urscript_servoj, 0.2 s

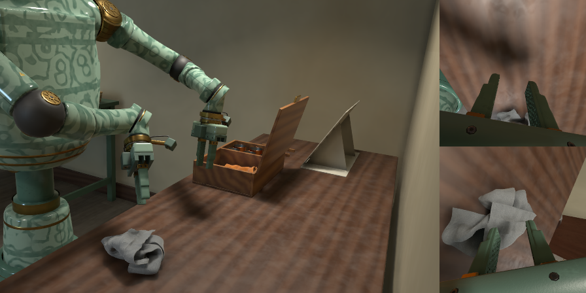R joints 54 -5 -99 82 82 -144 97, 379 4 133, 47 -45 -76, 59 -47 65, 35. L joints 43 55 -60 103 96 -90 -45, 404 267 152, 1 -20 -98, 92 -38 9, 36. Torso joints 482. Base. Camera 903 -681 516, -41 87 -28, 89 45 7
servoj([0.9450, -0.0890, -1.7226, 1.4361, 1.4229, -2.5204, 1.6916]) # right
rq_move(173) # right
servoj([0.7439, 0.9585, -1.0464, 1.8054, 1.6817, -1.5765, -0.7860]) # left
rq_move(171) # left
set_torso([0.482])
set_base([0.000, 0.000, 0.0000])

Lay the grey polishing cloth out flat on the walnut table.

servoj([0.9015, -0.1896, -1.7658, 1.2656, 1.3728, -2.5180, 1.7665]) # right
rq_move(177) # right
servoj([0.7481, 0.9757, -1.0380, 1.7869, 1.6880, -1.5841, -0.8858]) # left
rq_move(175) # left
set_base([0.000, 0.000, 0.0001])
